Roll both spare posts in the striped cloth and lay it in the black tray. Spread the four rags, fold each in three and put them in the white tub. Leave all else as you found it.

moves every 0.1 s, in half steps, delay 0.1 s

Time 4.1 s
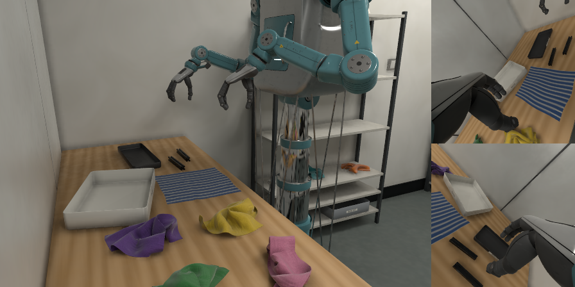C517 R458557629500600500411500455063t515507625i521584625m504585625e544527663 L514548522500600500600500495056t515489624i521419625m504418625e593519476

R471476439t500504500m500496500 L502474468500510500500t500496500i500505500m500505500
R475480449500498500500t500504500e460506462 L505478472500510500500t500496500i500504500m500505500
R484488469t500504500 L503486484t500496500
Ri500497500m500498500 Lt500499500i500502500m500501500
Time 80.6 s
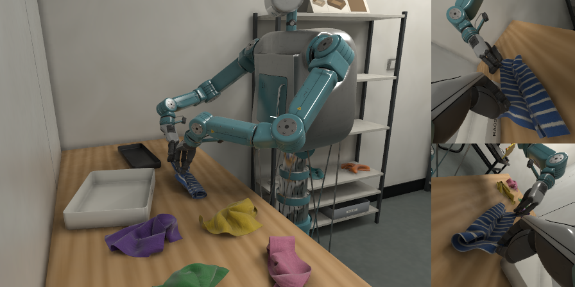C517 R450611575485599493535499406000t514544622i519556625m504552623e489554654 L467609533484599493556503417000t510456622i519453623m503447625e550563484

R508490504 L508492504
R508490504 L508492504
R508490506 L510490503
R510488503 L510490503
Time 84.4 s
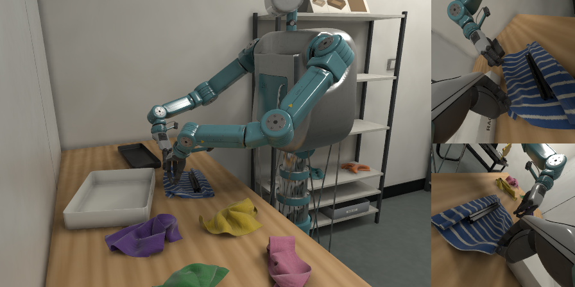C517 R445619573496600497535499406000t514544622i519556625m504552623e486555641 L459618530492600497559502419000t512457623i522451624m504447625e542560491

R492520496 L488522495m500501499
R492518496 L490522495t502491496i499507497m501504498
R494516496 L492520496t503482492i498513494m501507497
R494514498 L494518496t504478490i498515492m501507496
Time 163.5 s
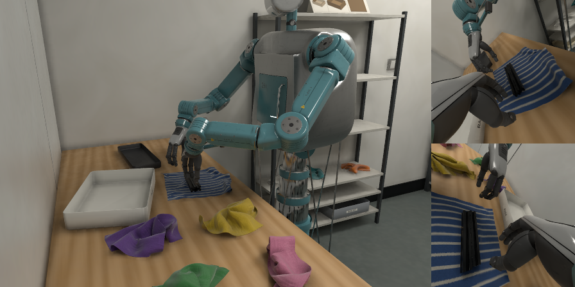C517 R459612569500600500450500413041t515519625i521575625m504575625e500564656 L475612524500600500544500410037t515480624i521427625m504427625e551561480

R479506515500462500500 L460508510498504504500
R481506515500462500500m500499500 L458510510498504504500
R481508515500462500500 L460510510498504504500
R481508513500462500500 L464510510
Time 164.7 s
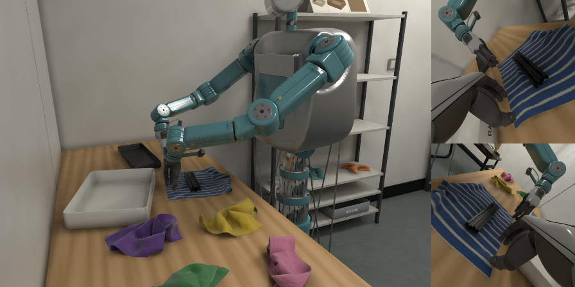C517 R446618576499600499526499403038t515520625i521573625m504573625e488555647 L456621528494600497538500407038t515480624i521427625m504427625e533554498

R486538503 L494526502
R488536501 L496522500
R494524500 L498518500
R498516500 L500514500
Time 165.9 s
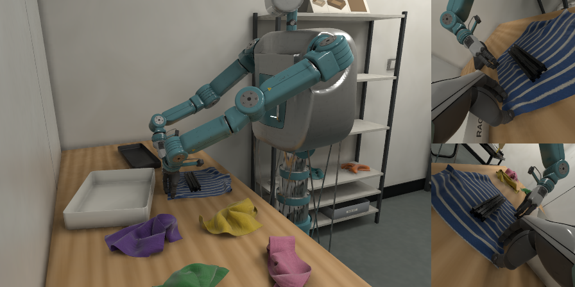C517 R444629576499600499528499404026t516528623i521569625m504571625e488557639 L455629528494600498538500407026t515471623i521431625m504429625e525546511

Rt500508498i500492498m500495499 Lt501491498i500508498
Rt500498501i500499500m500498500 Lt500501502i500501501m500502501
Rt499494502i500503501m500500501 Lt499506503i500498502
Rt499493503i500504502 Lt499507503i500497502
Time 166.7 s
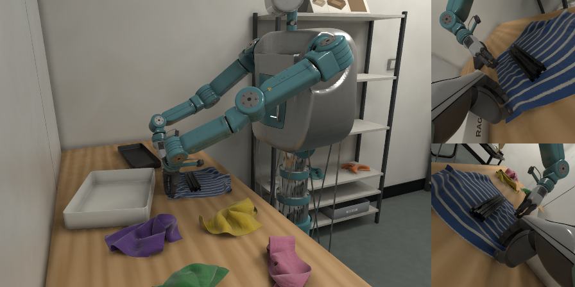C517 R444629576499600499528499404016t515533623i521563624m504565624e488557638 L455629528494600497538500407019t515469623i521437624m504433625e525546511

Rt500497501i500502501m500500501 Lt500505501i501489501
hold
R500500500 L500500500i500493501
Rt500499500
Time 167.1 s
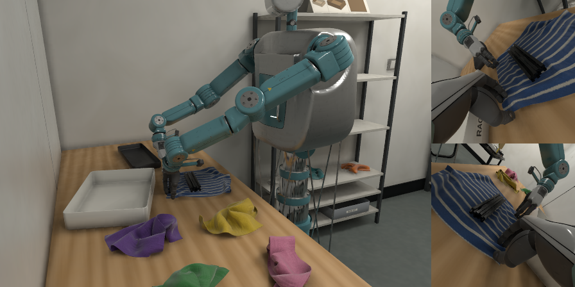C517 R444629576499600499528499404018t515531624i521564625m504565625e488557638 L455629528494600498538500407033t515476624i521428625m504430625e525546511

R500502500i501500500m500499500 Lt500499500
L500502500t500499500i500499501
Li500501501
Li500502500
Ri499500500 Li500502500
Li500503500
Rt500499501 Li500503500
L500504498i500504499e508510494
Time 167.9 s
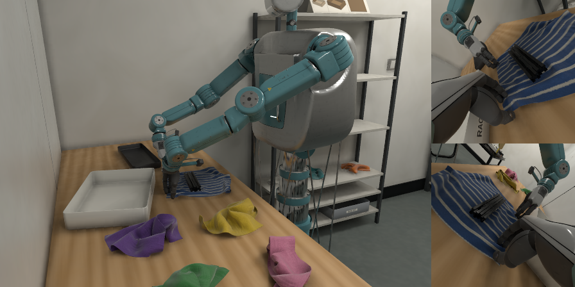C517 R444629576499600499528499404018t515531624i521564625m504564625e488557638 L454628528494600498538500407032t515476625i521427626m504430625e525546511

R498504500m500499500 L500508498498498502500t500499500i500506499m500501500e517524483
R498506498t500501500i500499500 L500508500498496502500t500497500e519526479
R500506498t500505498i500496499m500497499 Lt500493499i499507499m500502500e515518483
Rt501510497i500493498m500496499 L502508500500496500500t501486497i499510498m500505499
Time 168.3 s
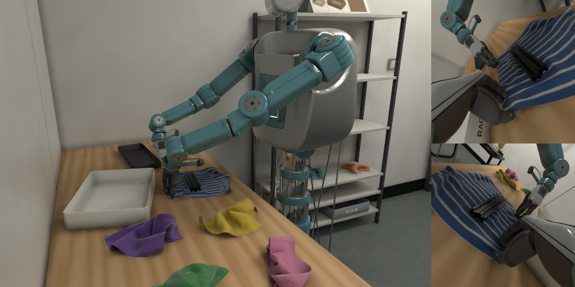C517 R444629576499600499528500404017t515531624i521563625m504563625e488557638 L454629528492600497539500408028t515474625i521432625m504431625e527549508

Rt501511497i500493498 Lt502480494i499515496m500508498
R500504498t501513496i500492498m500496499 L502506498500496500500t502481494i500514496m500508498
Rt501511496i500493498m500496499 L502504498500496500500t501487495i500510497m500506498
R500502500t501510497i500493498m500496499 L500502500500496500500t500493498m500504499e502498492
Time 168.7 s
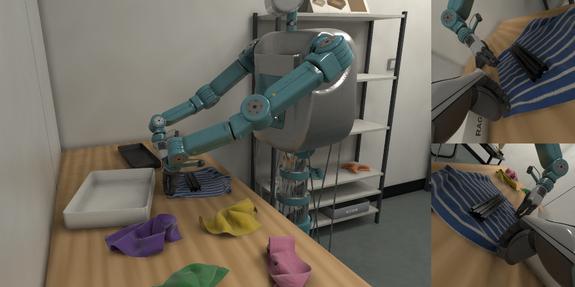C517 R444629576499600499528499404000t516542621i521556623m504558624e488558638 L454629528492600497542501409000t517455620i521445622m504439624e529551506

Rt501510497i499492498 Lm500503499
Ri499492497m500497499 L500502500500496500500t501494498i500506498m500503500
Rt501510496i499491497m500496499 L500502502500496500500t501493498i500507498m500503500
R500504498 L500502502500496500500t501492497i499508498
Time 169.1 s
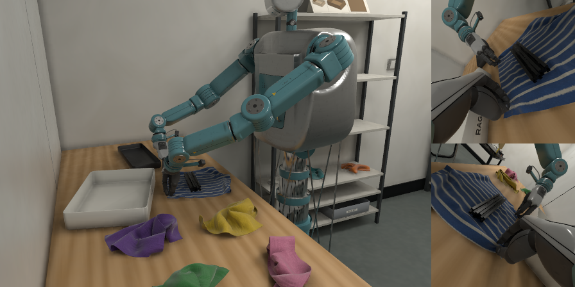C517 R444629576499600499528499404000t515543621i521556624m504556623e488557638 L454629528492600497543501410000t516455620i521445622m504442623e529551504

Lt501491497i499509498m500503500
Rt502513495i500489496m500496499 L500502500500496500500t502489495i499511496m500503499
R500504498t502514494 Lt502487495m500503499
Rt503517493i499487495m501495498 L500504500500496500500t502486494i499512495m500503499
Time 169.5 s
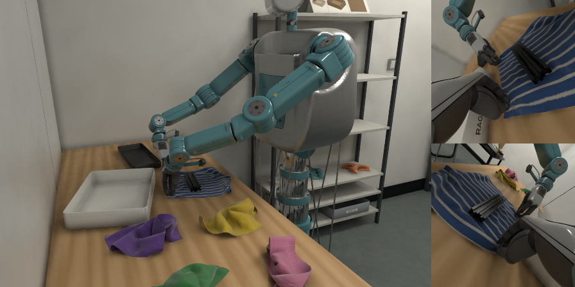C517 R444629575499600499528499404000t515543622i521556624m504555624e488557638 L454629529492600497546501411000t515454620i521447623m504446622e531553503

R502504498i499486495m501495498
Rt503518492 L500504500500498500500t503486494i499513495m501503500
Ri499486494m500494497 L498504500
Rt502519492
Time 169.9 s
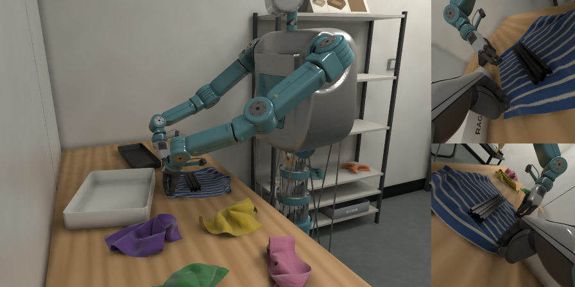C517 R444629575499600499528499404000t516543622i522555625m505555624e488558637 L454629529492600497548501412000t514454621i520447624m504448623e531553502

Lt504484493i500513495m500503499
Ri499486494
R500502500500500502500 L500502500i499514494
R502498502500500504500i500485494 L504498500498500500500t503484493m500504498
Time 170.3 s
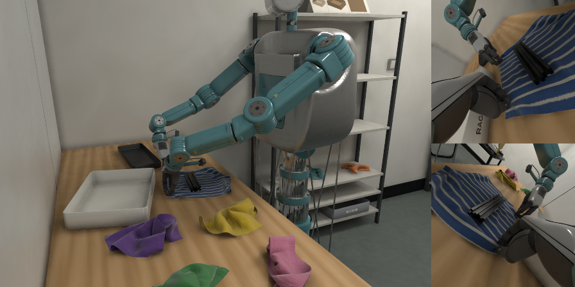C517 R444629575499600499528499404000t515543622i520555625m504555624e488558638 L454629529492600497548501412000t515453621i523448624m505448623e531553502

R502492502500500504500m500493497 L506492502498500502500
R504486502498500506500 L506486502498502504500e516504467
R506482502496500506500t503519491 L506482502498502504500t503484492
R510484503496500506500i498484493 L508480504498502506500i498515493
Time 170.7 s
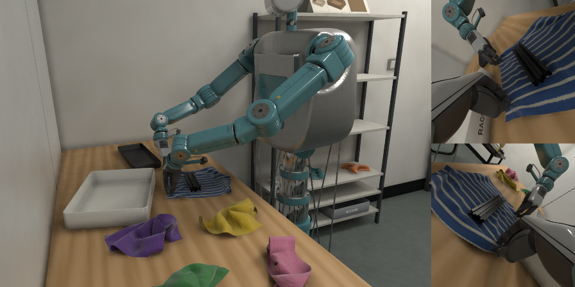C517 R445627575496600499528500404000t516543622i522555625m504554624e489558641 L455627529491599496547501412000t515453621i522447625m504448623e533554498

R508482504496500506500 L510480505498500506500t500505503i499501501m500499502
R510484501496500506500 L512482503498500506500t500504503i499502501m500501502
R512482503496500508500 L512482503498502506500m500499502
R514484503496500508500 L512482505496502506500t501492497i498508497m500502499
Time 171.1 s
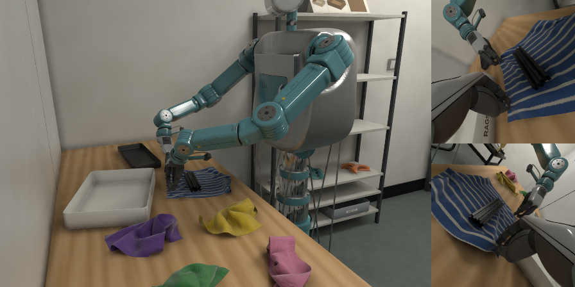C517 R447623576490599496528499404000t517543622i523555625m503553624e490558647 L457623530486599494547502412000t515457624i522447626m504448625e537555491

R514484505496500508500 L514482505496502506500t501491497i499508497m500503499
R510488503496500506500 L512488505498502506500t501497499i499504498m500501499
L508496502m500501500
L502500500
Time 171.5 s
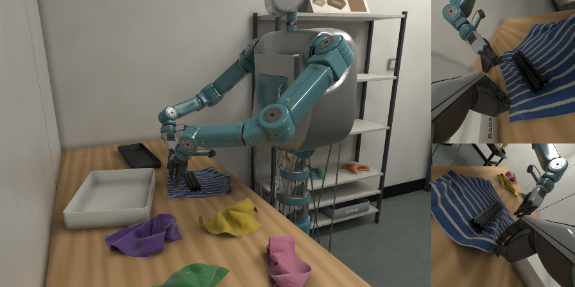C517 R449621577485599494528498404000t517543622i523555625m503553624e493558653 L459620531482598493545502411000t514456624i521448626m504449625e541556486

Li500504499
R500500500 L500500500t501498499i500503499
L500500500500502500500t501503500i500498500m500496500
L500500500500506500500t501514501i500489501m500488501
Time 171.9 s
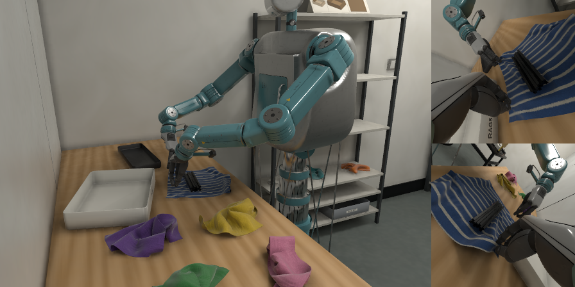C517 R449621577485599493528498404000t517543622i523555625m503553624e493558653 L460620531481598493545502411000t514457624i521448626m504449625e541556486

L498502502500508502500t501520501i501479500m500484501
L496502502500508502500t500520500i500482500m500482500
L494504502500510502500i500488499
L492504502500510502500t500506500
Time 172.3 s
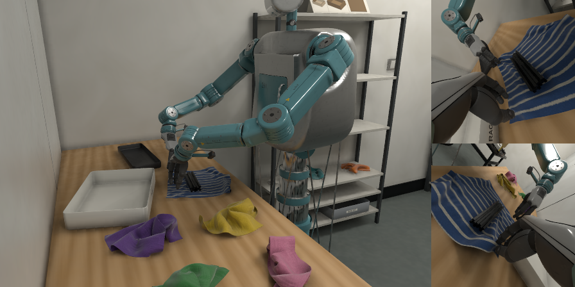C517 R449621577485599494528498404000t517543622i523555625m503553624e493558653 L459620531480598494540502408031t515476624i522429626m504431625e541556487

L492506502500510500500m500497500
L490506503500512500500
L488506503500512502500
L488508503500510502500
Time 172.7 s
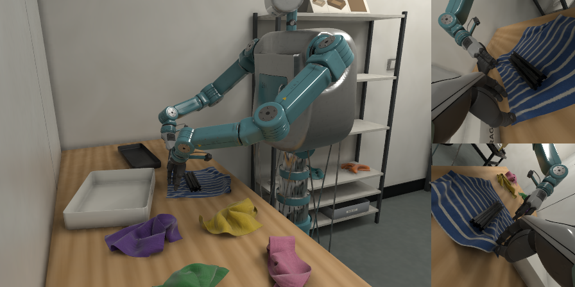C517 R449621577485599494528498404000t517543622i523555625m503553624e493558653 L457621532479598496532503405039t515480625i521427625m504426625e538555490

L490510505500508502500
L490512505500506500500
L488516505
L488518503
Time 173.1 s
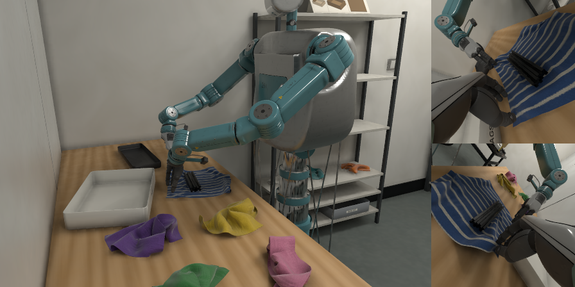C517 R449621577485599494528498404000t517543622i523555625m503553624e493558653 L455624532478598497527503404039t515480625i521427625m504426625e535555495

L492516502
L498512500
L500512500
L500512500
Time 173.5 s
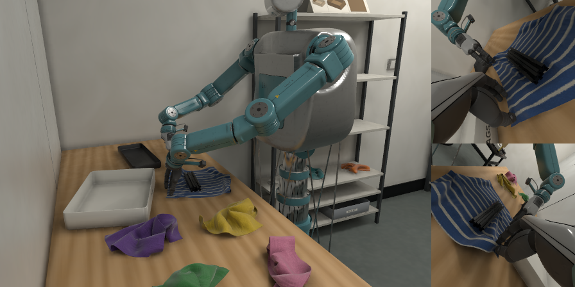C517 R449621577485599494528498404000t517543622i523555625m503553624e493558653 L454626533478598497527503404039t515480625i521427625m504426625e533554499

L500512500
L500512500
hold
hold
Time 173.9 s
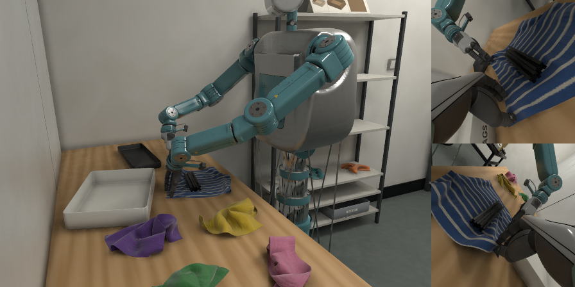C517 R449620577485599494528498404000t517543622i523555625m503553624e493558653 L453628533478598497527503404040t515481625i521427625m504426625e532554502

Lt500497500i500501500
Lt501493499i500503500m500502500
L500508500t501488498i499506499m500503499
Lt501488498i499506499m500503499
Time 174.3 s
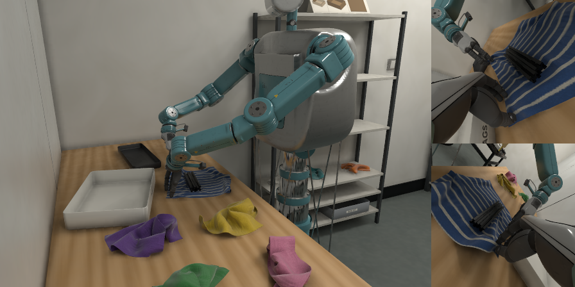C517 R449621577485599494528498404000t517543622i523555625m503553624e493558653 L453628533478598496527503404037t515479624i521428625m504427625e532554502

L502506500m500503499
Lt500498500i500502500
Lt500501500m500501500
L502504496498500500500t500503501m500500501
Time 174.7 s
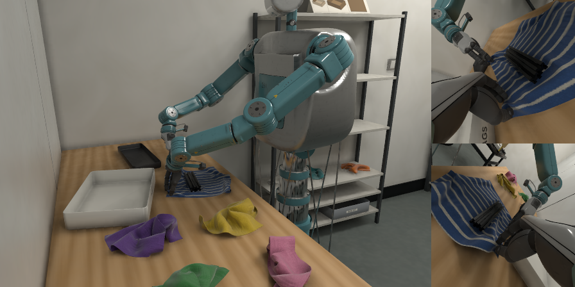C517 R449621577485599494528498404000t517543622i523555625m503553624e493558653 L453629533478598497527503404024t516470623i520431625m504430624e532554502

Li501500500m500500501
L502506498
hold
Lt500498500i500502500m500502500
L502506498t500494499i500505499m500503499
Lt501489498i500508499m500504499
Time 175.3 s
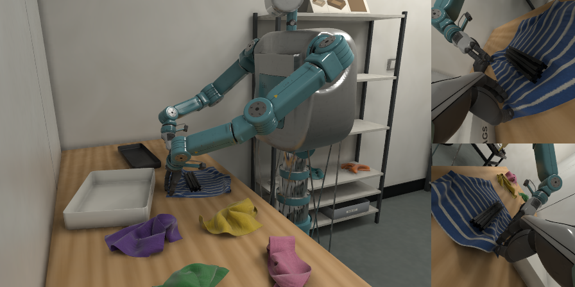C517 R449621577485599494528498404000t517543622i523555625m503553624e493558653 L453629533478597497527503404026t515472623i521431625m504431625e532554502

L502506498t501485495i500512497m500506498
Lt501489497
L502504498t501491497i500508498m500505499
L500502500t500496500
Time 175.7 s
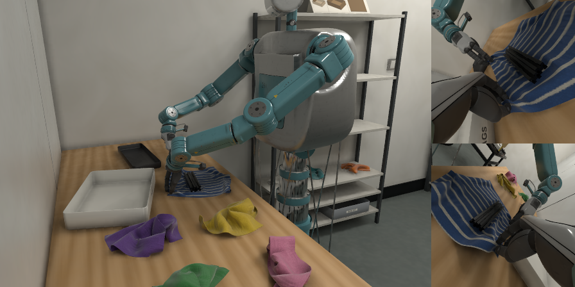C517 R449621577485599494528498404000t517543622i523555625m503553624e493558653 L453629533478597497527503404004t516458620i521442622m504437623e532554503

Lt500494498i500505499m500503500
L500502502t500494498m500503500
Lt501493498i499506499m500503500
Lm500503500
Lt501491497i499508498m500503499
Lt501489496i500509497m500504499
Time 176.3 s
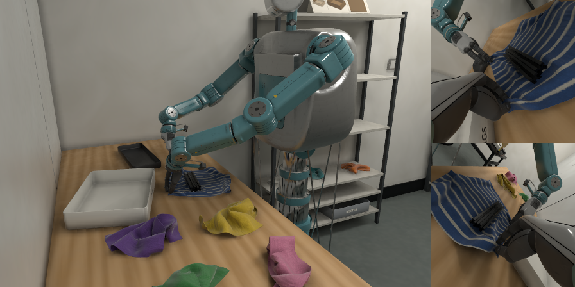C517 R449621577485599494528498404000t517543622i523555625m503553624e493558653 L453629534478597497527503404000t516457621i521443623m504442623e532554503

L498504502t502487495i500511497m500504499
Lt502485494i500512496m500504499
L500504502t502484493
Lm500503499
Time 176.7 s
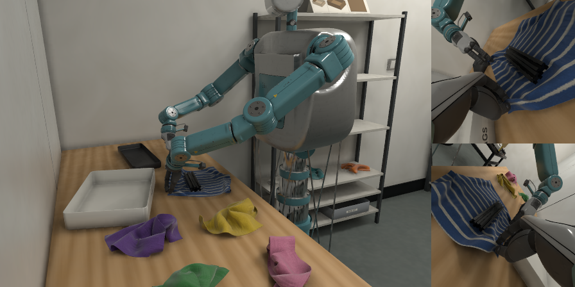C517 R449621577485599494528498404000t517543622i523555625m503553624e493558653 L453629534478597497527503404000t515457621i522444624m504446622e531554503

Lt503484493i498512495
Lt503483493i498513495m500503499
hold
hold
L500506502t503482492i499514494m501504499
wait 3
L502500502
R500500500500500502500 L504494502
